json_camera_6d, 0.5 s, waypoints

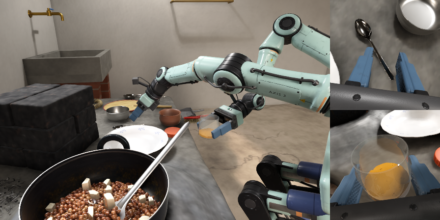R 150 67 773, -84 45 -30, -46 -30 84, 72. L -126 23 948, -59 67 44, 29 -33 90, 39. Camera 395, -1 -94 -34
{"right": {"position": [0.150, 0.067, 0.773], "rotation": [-0.287, -0.842, -0.456, -0.460, -0.297, 0.837], "gripper": 0.072}, "left": {"position": [-0.126, 0.023, 0.948], "rotation": [-0.748, -0.663, 0.003, 0.294, -0.328, 0.898], "gripper": 0.039}}

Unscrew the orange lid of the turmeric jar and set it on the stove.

{"right": {"position": [0.150, 0.067, 0.773], "rotation": [-0.286, -0.843, -0.456, -0.460, -0.296, 0.837], "gripper": 0.063}, "left": {"position": [-0.131, 0.054, 0.953], "rotation": [-0.756, -0.655, -0.002, 0.284, -0.331, 0.900], "gripper": 0.039}}
